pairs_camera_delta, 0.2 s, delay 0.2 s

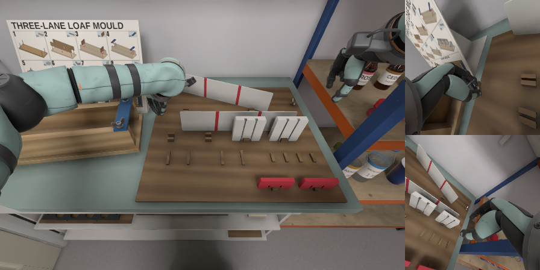R 260 -90 361, 0 65 76, 18 -75 64, 18, tips 13 18 105, 13 61 105, 6 36 62. L -146 -80 620, 1 65 76, 77 48 -41, 5, tips 13 -30 104, 20 -48 106, 6 -47 105. Base. Head 0 40. Camera 469, 0 -65 -76

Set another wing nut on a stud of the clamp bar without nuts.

R: position x=+0 y=+0 z=+0 grip=+1 thumb thumb_x=+0 thumb_y=+0 thumb_z=+0 index index_x=+0 index_y=+0 index_z=+0 middle middle_x=+0 middle_y=+0 middle_z=+0 | L: position x=+0 y=-2 z=-2 rotation rx=-0.1 ry=+0.0 rz=+0.0 grip=-5 thumb thumb_x=+2 thumb_y=-16 thumb_z=-6 index index_x=-2 index_y=+11 index_z=-4 middle middle_x=-1 middle_y=+7 middle_z=-3 | base forward=+0 left=+0 turn_left=+0.0 | head pan=-0.1 tilt=+0.0
